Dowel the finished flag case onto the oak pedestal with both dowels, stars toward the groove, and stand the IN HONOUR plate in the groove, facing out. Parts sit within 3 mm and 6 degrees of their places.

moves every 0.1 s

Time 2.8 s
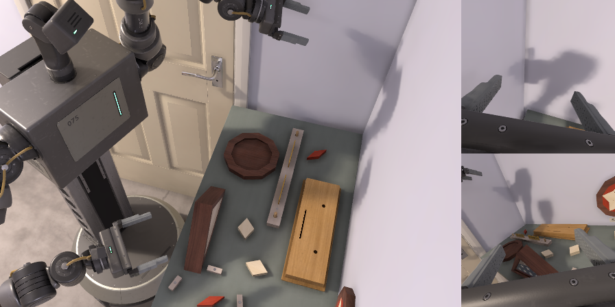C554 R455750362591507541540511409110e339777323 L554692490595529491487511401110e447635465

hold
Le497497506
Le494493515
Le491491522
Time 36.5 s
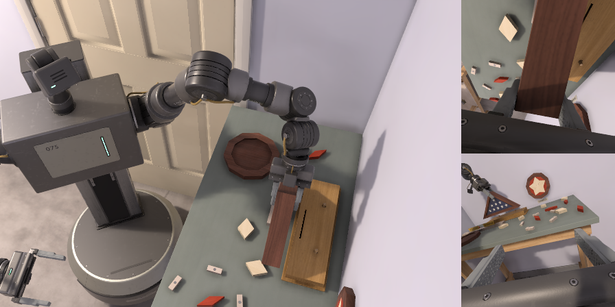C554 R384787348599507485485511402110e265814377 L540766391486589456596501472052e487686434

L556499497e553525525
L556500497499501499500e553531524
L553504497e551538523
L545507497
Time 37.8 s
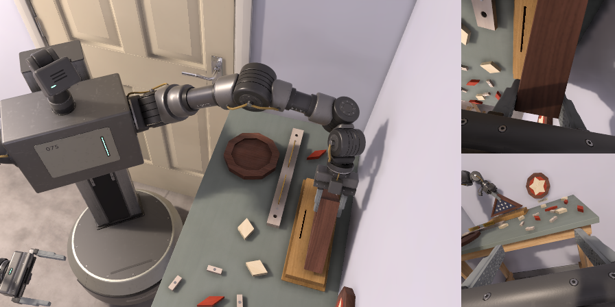C554 R384787348599507485485511402110e265814377 L567773389487588455596500471052e516706446

L498496500
L498497500
L498497500
hold
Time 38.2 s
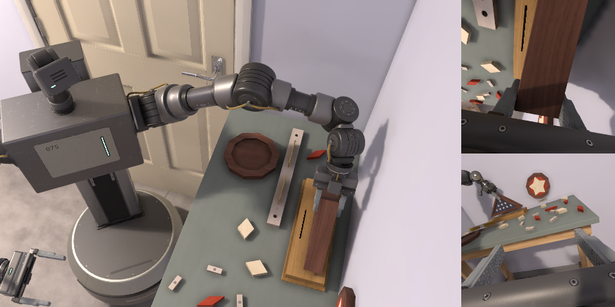C554 R384787348599507485485511402110e265814377 L567772389487588455596500471052e516706446

hold
hold
L500502501
L500506501501500500500
L500509501
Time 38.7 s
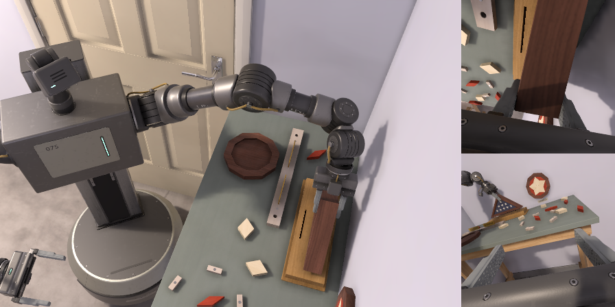C554 R384787348599507485485511402110e265814377 L567774389487589456596500471052e516707445

L499508500
L499508500
L499506501
L499503501
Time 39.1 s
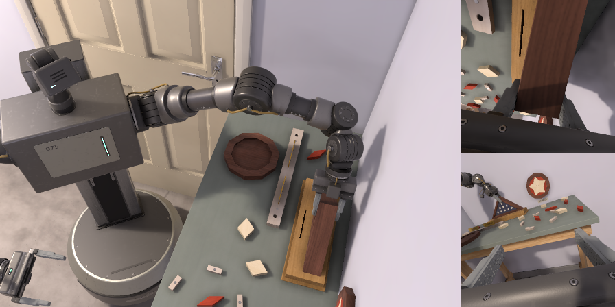C554 R384787348599507485485511402110e265814377 L567778389487589456596500472052e516708444

hold
hold
L499502500500500500516
hold
hold
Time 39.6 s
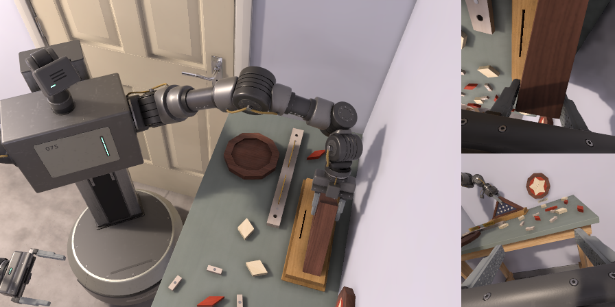C554 R384787348599507485485511402110e265814377 L567778389487589455596500471063e516708443

hold
L500499501
L501492503
L502484506
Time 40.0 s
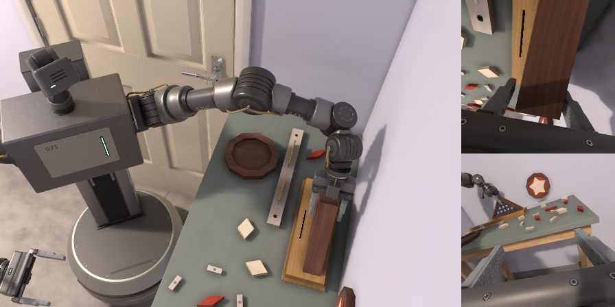C554 R384787348599507485485511402110e265814377 L567778389487589455596500471068e516707444

L503473511
L503466516
L500467522500498502500
L496476527499496503500
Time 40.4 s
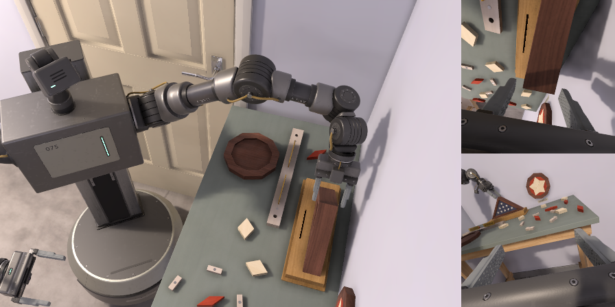C554 R384787348599507485485511402110e265814377 L568765395487588455596501472068e516703452

L490497534499494506500
L484516539498492507500
L480527541497493507500
L479529540496495504500
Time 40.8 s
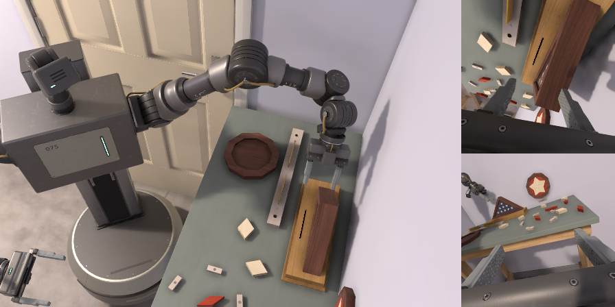C554 R384787348599507485485511402110e265814377 L562769410484586451598508482068e512696457

L479530540496498502500e495495499
L479530540496501501500e499499499
L480531539496503499500e503501508
L480531538495505498500e505501515
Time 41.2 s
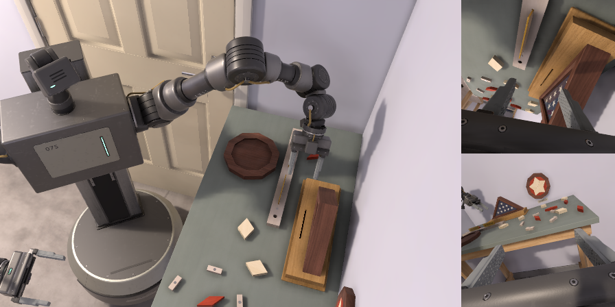C554 R384787348599507485485511402110e265814377 L554781426483582445598508481068e510695458

L480529536495507497500e507504515
L483524531496508496500
L487519523497506496500
L491513515498504497500
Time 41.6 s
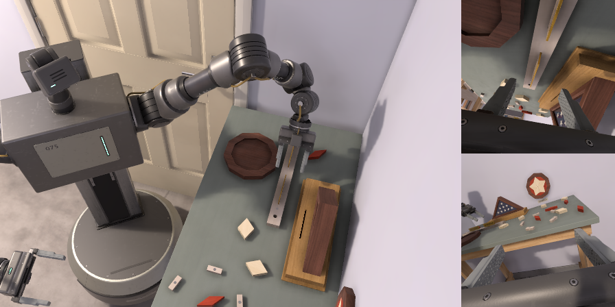C554 R384787348599507485485511402110e265814377 L548791438482579442596502473068e513697463

L495506507
L498502503500501500500
L500500500
hold
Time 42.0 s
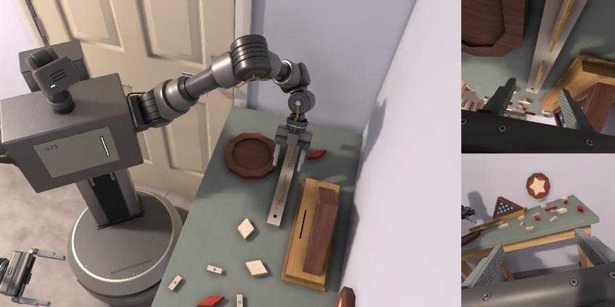C554 R384787348599507485485511402110e265814377 L546793441482579441596500470068e514698464

hold
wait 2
L501500501
hold
hold
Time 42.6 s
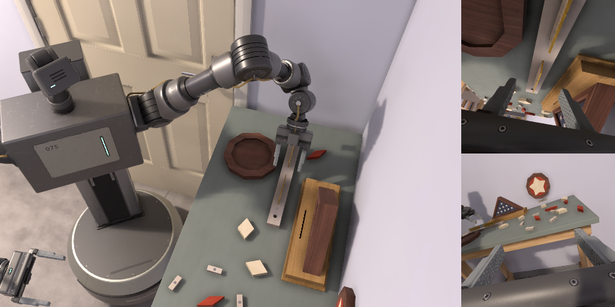C554 R384787348599507485485511402110e265814377 L546793441482579441596500470068e514698464

hold
L500506497500500500460
L499512494500500500460
L498519492500501500463
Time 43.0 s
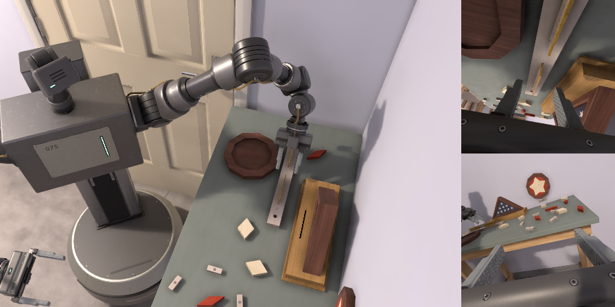C554 R384787348599507485485511402110e265814377 L546796439481579441595500470041e515699463

L497523490
L497521491499500500500
L498515494
L499507497
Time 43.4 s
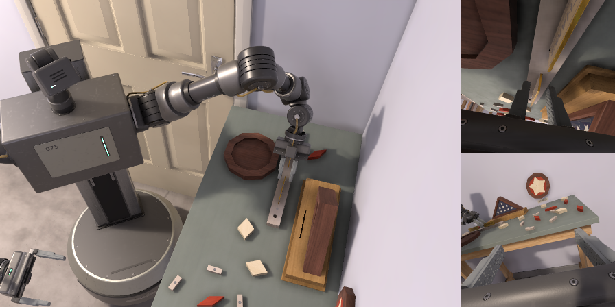C554 R384787348599507485485511402110e265814377 L545804436481578441595500470026e519704460

hold
hold
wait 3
L500500500500500500474
hold
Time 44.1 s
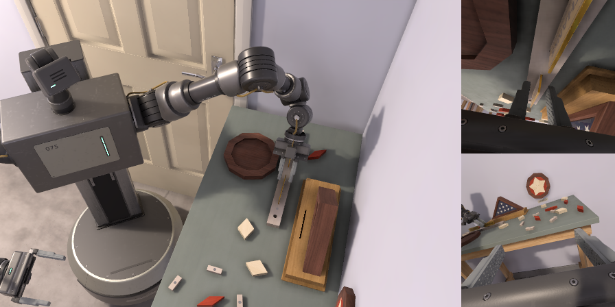C554 R384787348599507485485511402110e265814377 L545804436481578441595500470026e519704460

hold
hold
hold
hold
L500496500
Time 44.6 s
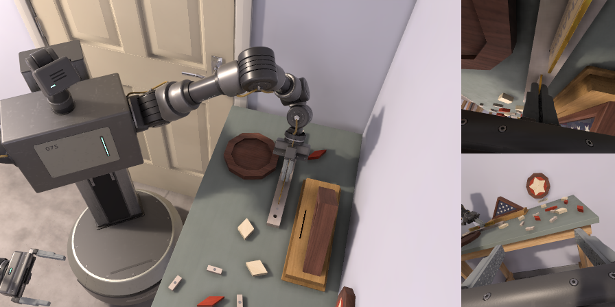C554 R384787348599507485485511402110e265814377 L545804436481578441595500470002e519704460

L499488500
L501480495
L506475487
L512477475
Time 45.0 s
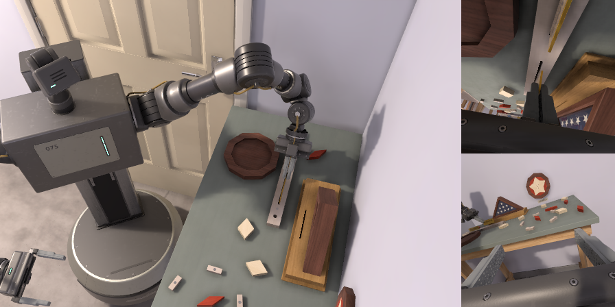C554 R384787348599507485485511402110e265814377 L546797434481578441595500470002e516700460

L519485462500499500500
L523492454
L524495452
L520497456497499500500
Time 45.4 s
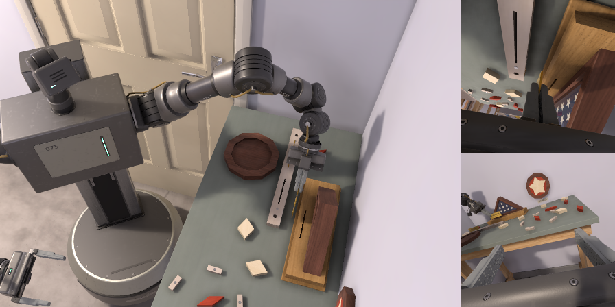C554 R384787348599507485485511402110e265814377 L554793417481579441596500470002e516702455

L514502464492499502500
L508506474491499502500
L504510484
L501509490498500500500
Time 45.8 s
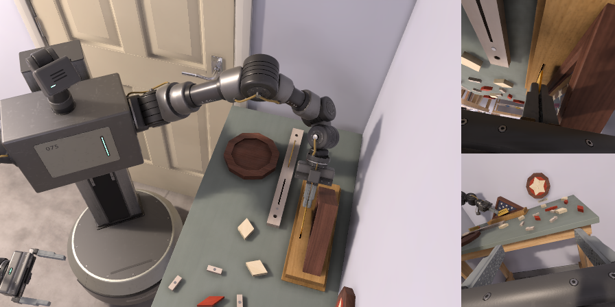C554 R384787348599507485485511402110e265814377 L558795405480573435596500471002e520708455

L499505495
hold
hold
hold
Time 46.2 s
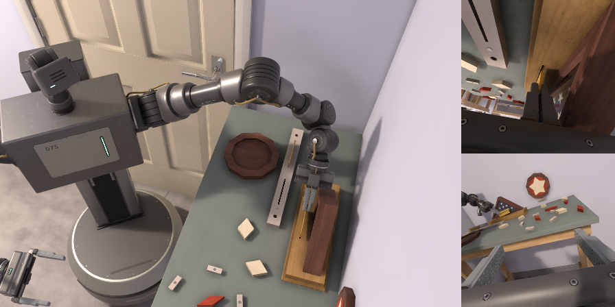C554 R384787348599507485485511402110e265814377 L558796404480573435596500471002e521709454

L500501501499500501500
L499502501498500501500
L499503501
L500503501
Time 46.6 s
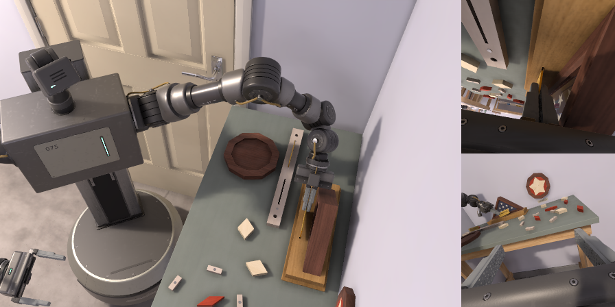C554 R384787348599507485485511402110e265814377 L558797404480572433596500471002e522710455

hold
L501501500
hold
L501501499
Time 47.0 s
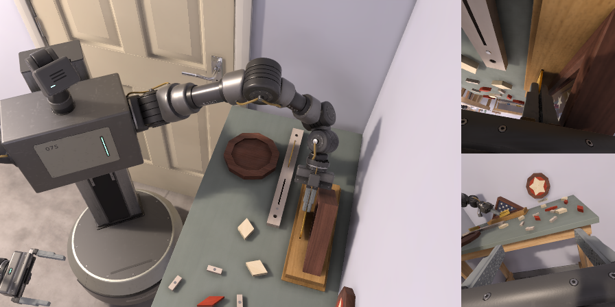C554 R384787348599507485485511402110e265814377 L558798404480572433596500471002e522711455

L500501500
L499502500
hold
hold
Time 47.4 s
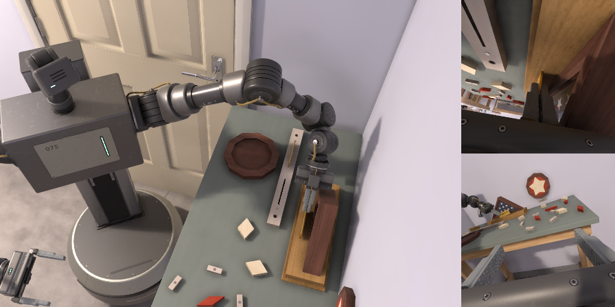C554 R384787348599507485485511402110e265814377 L558799404480572433596500471002e522711455

hold
L500499503
L501500504
L501501503502500499500
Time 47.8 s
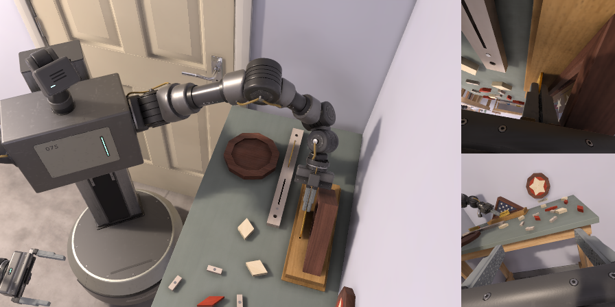C554 R384787348599507485485511402110e265814377 L558799405480572433596500471002e522711456

L501501501503500499500
L500502499505500499500
L499503499506500498500
L499503499
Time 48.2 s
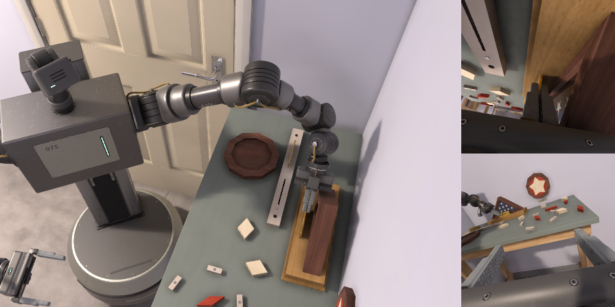C554 R384787348599507485485511402110e265814377 L558800405482577439596500471002e521710452

L499502499502500499500
L500501499
hold
hold
hold
